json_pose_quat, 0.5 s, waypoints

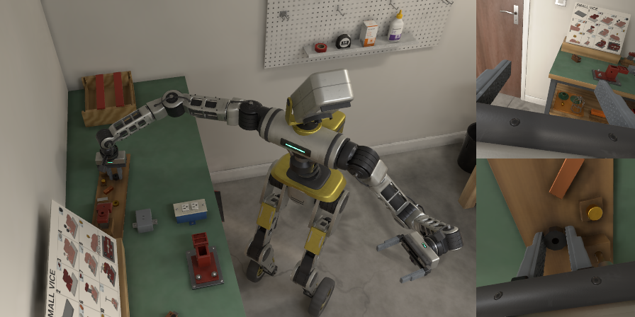R 384 -649 26, -1 0 -100, 61 -79 0, 27. L 326 445 250, 82 -57 -7, -58 -81 -4, 110. Base. Camera 1241 494 1497, -59 -38 -71, -55 84 0
{"right": {"position": [0.384, -0.649, 0.026], "rotation": [0.001, -0.946, -0.323, 0.003], "gripper": 0.027}, "left": {"position": [0.326, 0.445, 0.250], "rotation": [0.191, 0.692, -0.237, 0.655], "gripper": 0.110}, "base": [0.000, 0.000, 0.000]}

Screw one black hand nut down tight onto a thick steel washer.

{"right": {"position": [0.395, -0.616, 0.064], "rotation": [0.001, -0.941, -0.338, 0.003], "gripper": 0.000}}
